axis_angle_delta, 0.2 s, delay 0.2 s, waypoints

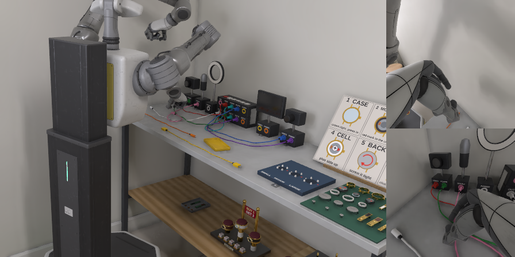R 632 119 36, 16 56 -81, 96 -28 0, 3, tips 17 36 122, 19 64 124, 7 47 80, -11 44 71. L 547 181 396, 40 42 -81, 72 -70 0, 17, tips 16 -27 122, 17 -73 124, 7 -47 80, -11 -43 71. Base. Camera -1114 -1174 655, 79 52 -32, 57 -82 6

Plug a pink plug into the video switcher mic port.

right position: 0.8 2.6 -1.6; rotation: -0.09 -0.36 0.93 0.3; gripper: 0.0; thumb: 0.1 1.5 -0.4; index: 0.2 -1.5 -0.6; middle: 0.0 0.0 -0.1; ring: 0.0 0.0 -0.3
left position: -0.1 0.1 0.0; rotation: -0.32 0.54 -0.78 0.5; gripper: 1.6; thumb: 0.0 0.0 0.0; index: 0.0 0.1 0.0; middle: 0.0 0.0 0.0; ring: 0.0 0.0 0.0
base: 0.0 0.0 0.0
